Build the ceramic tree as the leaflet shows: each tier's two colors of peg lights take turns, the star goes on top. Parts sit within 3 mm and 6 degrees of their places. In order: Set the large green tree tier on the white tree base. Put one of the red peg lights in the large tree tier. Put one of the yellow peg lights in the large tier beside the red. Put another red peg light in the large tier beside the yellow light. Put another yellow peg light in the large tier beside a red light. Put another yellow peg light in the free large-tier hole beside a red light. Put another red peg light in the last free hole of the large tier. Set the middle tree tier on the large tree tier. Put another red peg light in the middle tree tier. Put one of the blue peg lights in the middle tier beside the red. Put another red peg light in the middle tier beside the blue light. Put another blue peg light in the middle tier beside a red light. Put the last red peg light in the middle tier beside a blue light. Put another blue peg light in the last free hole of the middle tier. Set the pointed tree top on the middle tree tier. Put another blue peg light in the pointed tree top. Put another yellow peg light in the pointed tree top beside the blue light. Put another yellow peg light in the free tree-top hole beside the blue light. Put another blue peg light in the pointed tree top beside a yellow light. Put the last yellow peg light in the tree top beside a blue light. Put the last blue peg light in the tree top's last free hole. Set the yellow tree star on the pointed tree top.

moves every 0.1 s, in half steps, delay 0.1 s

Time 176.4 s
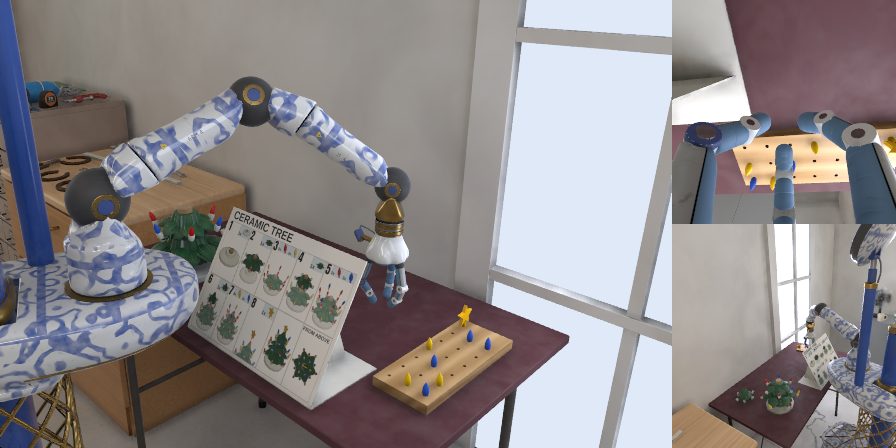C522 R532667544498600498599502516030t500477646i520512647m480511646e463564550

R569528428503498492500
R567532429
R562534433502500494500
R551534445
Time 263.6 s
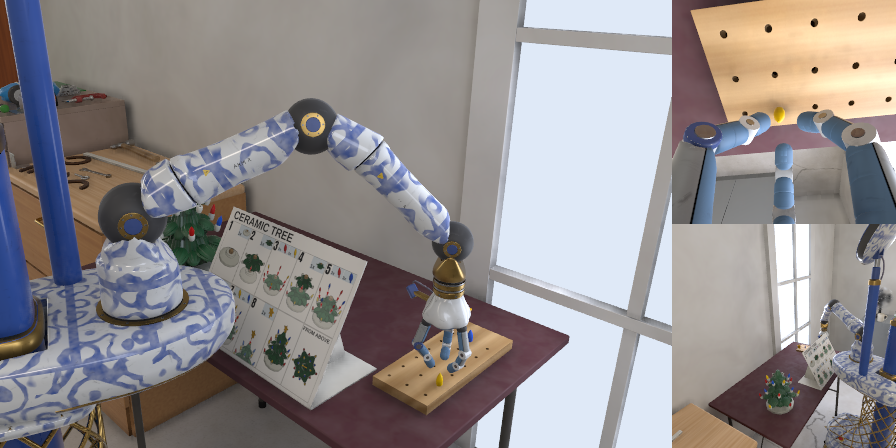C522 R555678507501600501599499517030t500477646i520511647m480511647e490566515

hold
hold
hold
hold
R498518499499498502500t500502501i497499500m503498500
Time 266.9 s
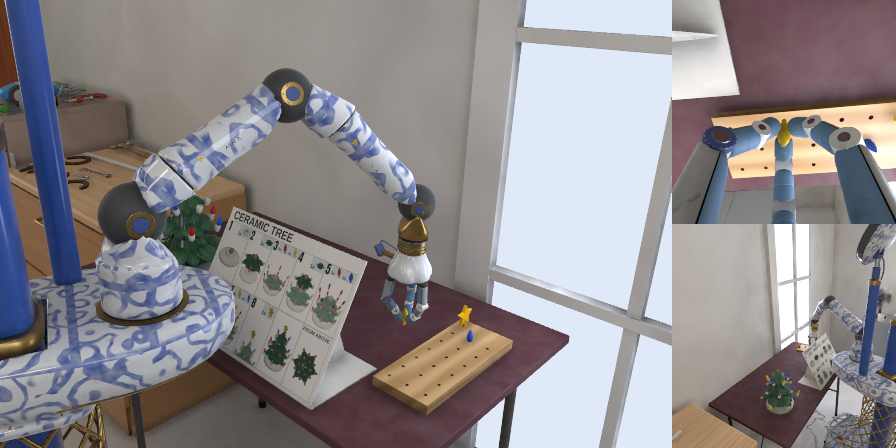C522 R535668542496600504598503518008t500487647i511506646m490506647e475552533

R430472576503500507500
R430474576504500505500
R427474577506500506500
R428474575505500508500
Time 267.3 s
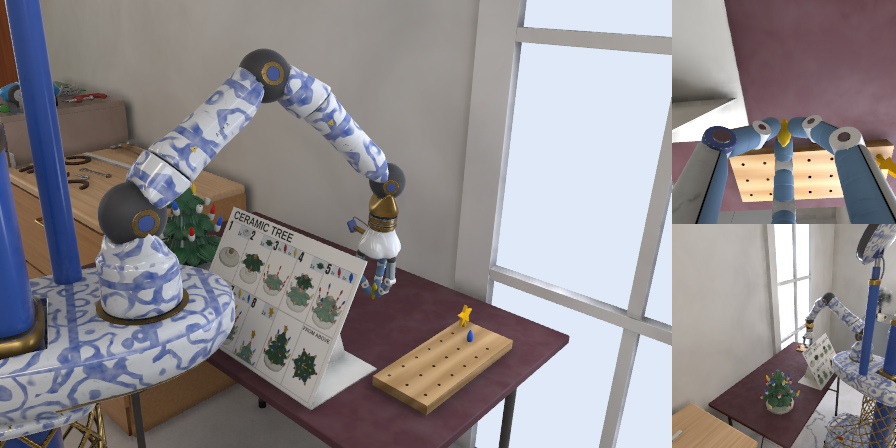C522 R522663557493600506598506518008t500487647i511506646m490506647e467547537

R428474573503500507500
R425474573504500505500
R425474573506500506500
R426474571505500508500
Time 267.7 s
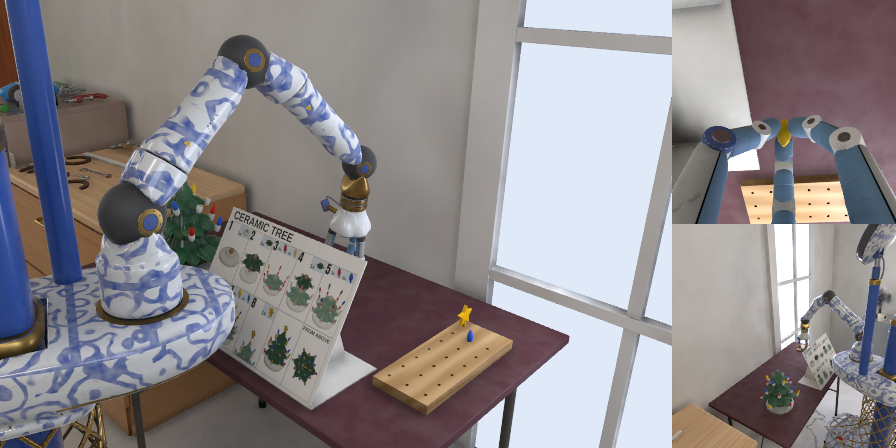C522 R503656575489599510598509518008t500487647i511506646m490506647e455540541

R423476572505500508500
R422476571506500506500
R423476569506500506500e457490515
R421476568506500506500
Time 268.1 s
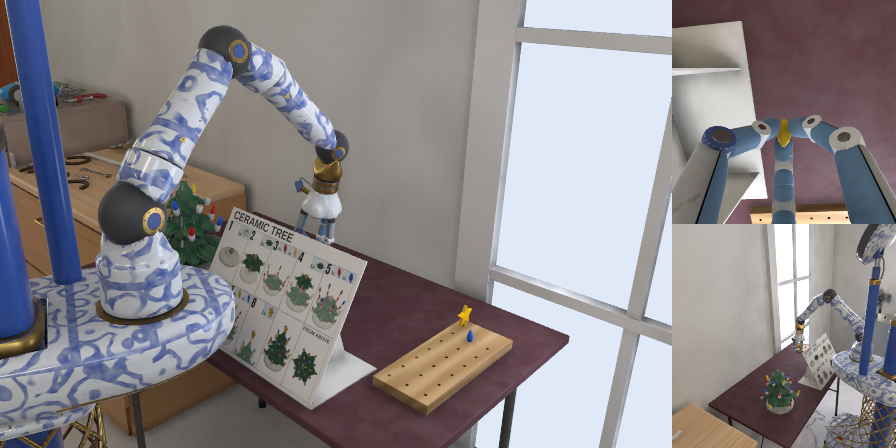C522 R486651591484598513597513518008t500487647i511506646m490506647e446537544

R420476570504500505500
R419476567504500505500
R419476564503500507500
R417476563505500508500
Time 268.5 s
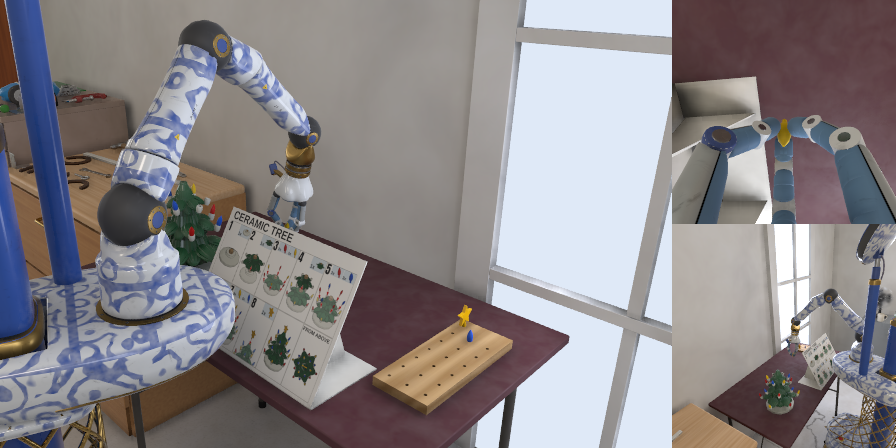C522 R470646604481597516597516519008t500487647i511506646m490506647e440536546

R417478563506500506500
R415478562505500503500
R414478561505500503500
R413478558504500505500
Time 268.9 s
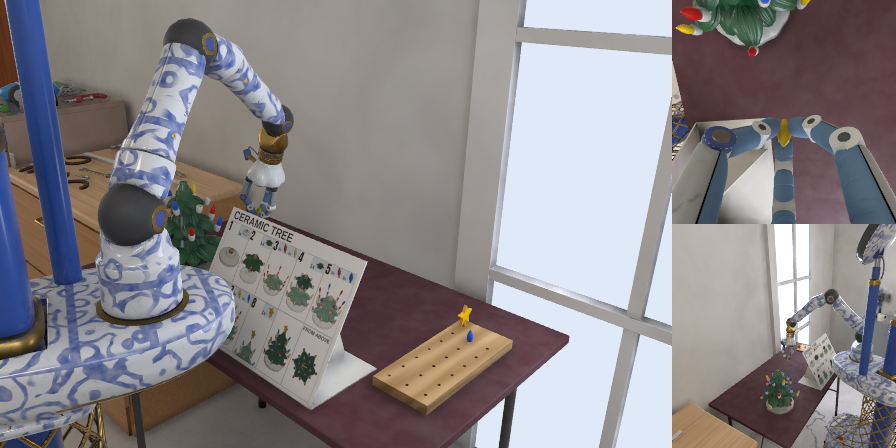C522 R451641618477596518596519519008t500487647i511506646m490506647e432535548

R412480556504500505500
R409484549504500505500
R409486542
R422488526503500502500
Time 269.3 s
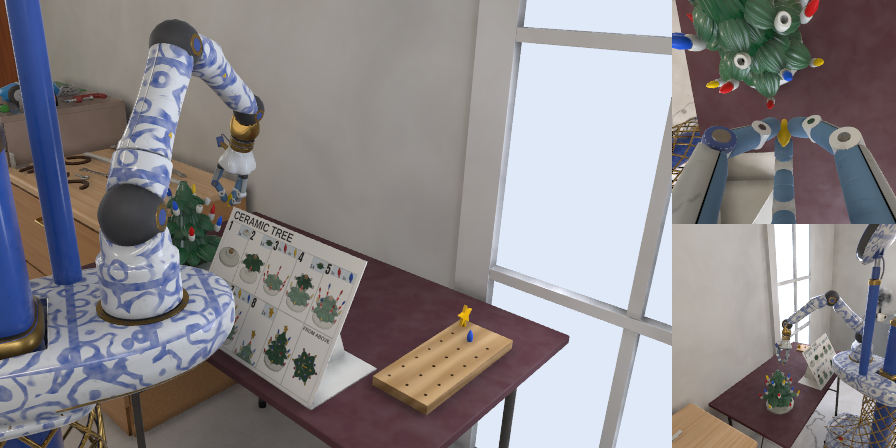C522 R431637630474594520596522520008t500487647i511506646m490506647e425536551

R436494511
R454498497
R472502492501500503500
hold
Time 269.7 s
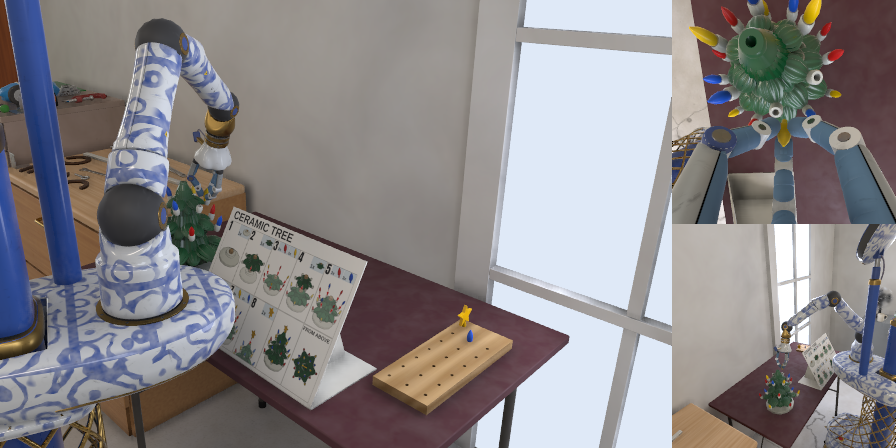C522 R417636633473594522595522520008t500487647i511506646m490506647e419536551

R499500497
hold
hold
R499506502498498499500
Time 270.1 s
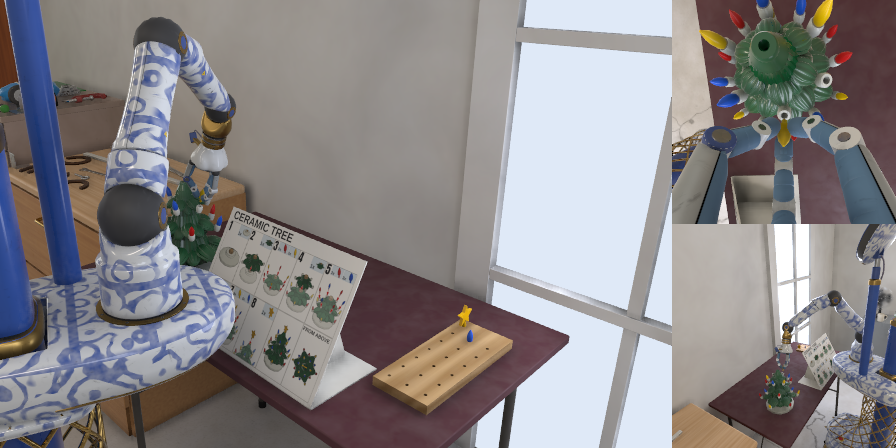C522 R415636632472594522595523520008t500487647i511506646m490506647e419535551

R496514502
R496518502
R496518502
R495518504
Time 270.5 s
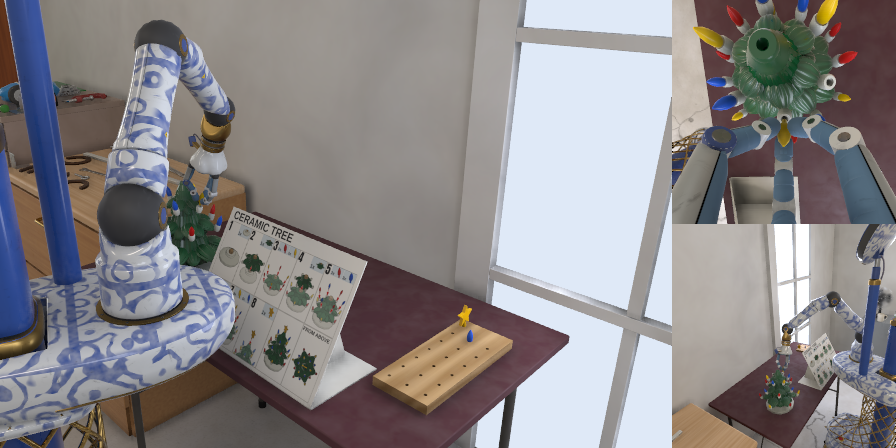C522 R415639633473594521595523521008t500487647i511506646m490506647e419537552

R495514504
R497508501
hold
R500500500
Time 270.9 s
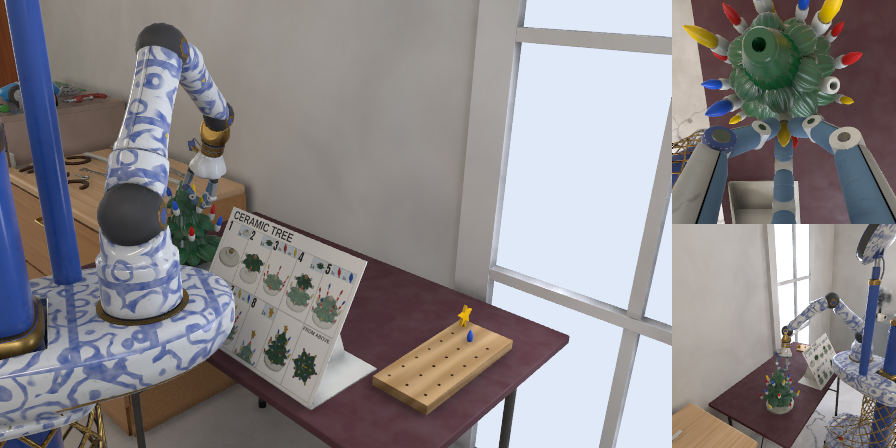C522 R414642633473594521595523521008t500487647i511506646m490506647e419538554

hold
Rt500507497i492495496m509495495
Rt500502499i497498499m503498499
R500498500t500499500i501500500m499500500
R501496498t500499500i501501500m499501500
R501496498t500498500i502501500m499501500
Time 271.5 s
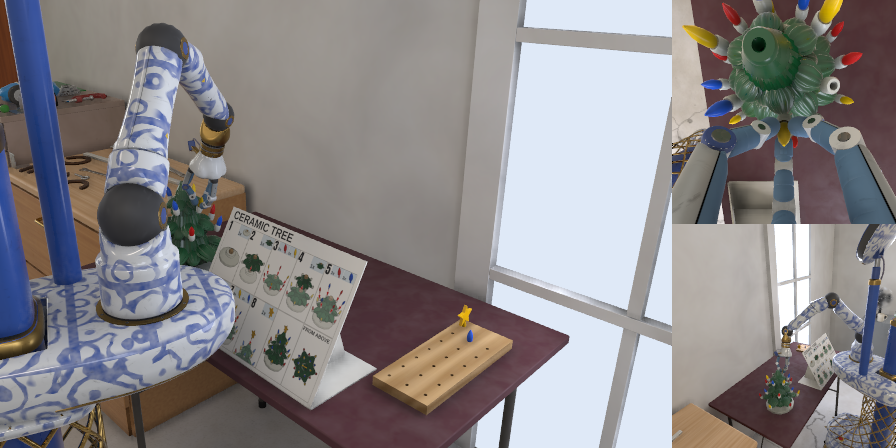C522 R414641633473594521595523521010t500486647i512507647m489506647e419538554

R501496498t500498499i502501499m498501499
R501494498t500494499i505503499m494503499
R504488498t500492500i507504500m492505500
R505480496m493504500
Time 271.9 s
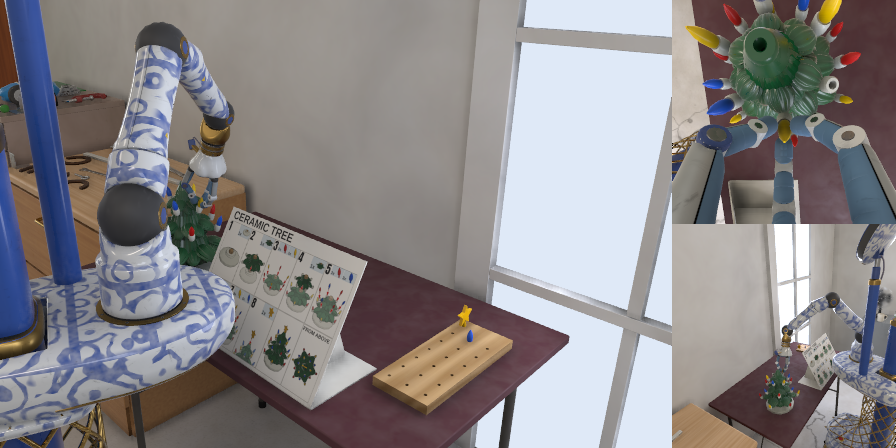C522 R414641633473594521595523521016t500484646i514508646m487507647e419537553

R506470494
R513462491
R531468482498500499500e500486481
R552480471
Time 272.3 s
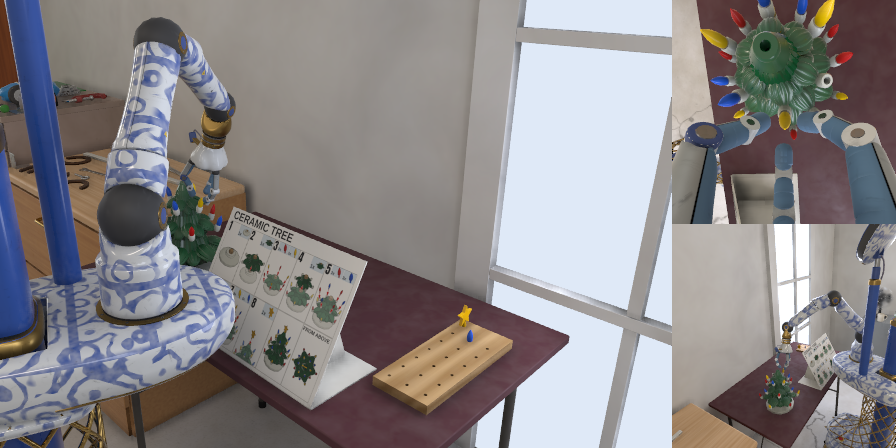C522 R416635632473594521595523521030t500477647i520511647m480511647e419535550

R571492460497502498500
R588498454498502496500
R593506450496500495500
R594508449497500493500
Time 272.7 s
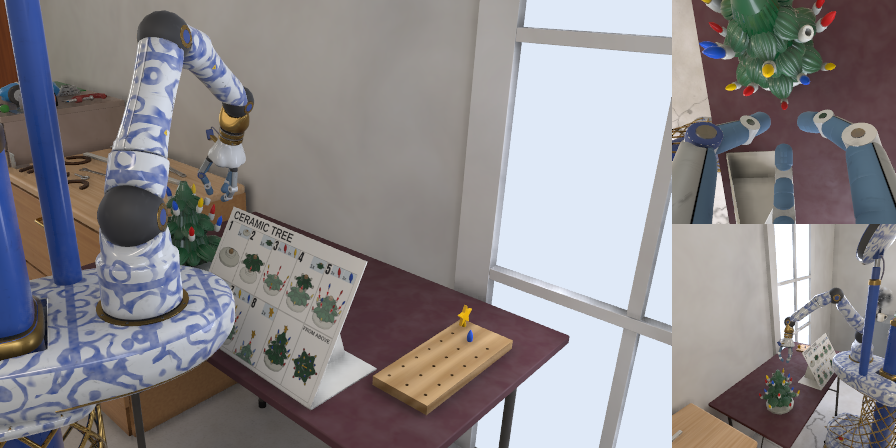C522 R431632624475595520596522520030t500477647i520511647m480511647e423532546

R594510449497502493500
R593512448497502493500
R592514449495502492500
R592514449495502492500
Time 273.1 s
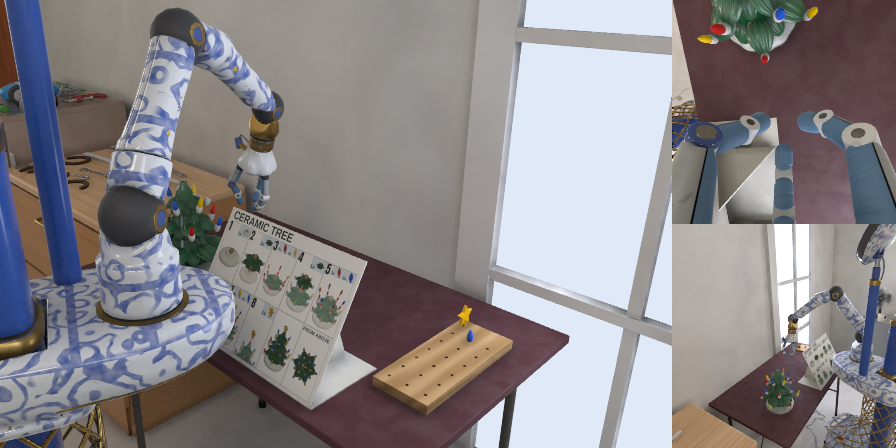C522 R454635612480596518597517518030t500477647i520511647m480511647e432531542

R592516449495500492500
R592516449495500492500
R593516450497502493500
R593518450497502493500
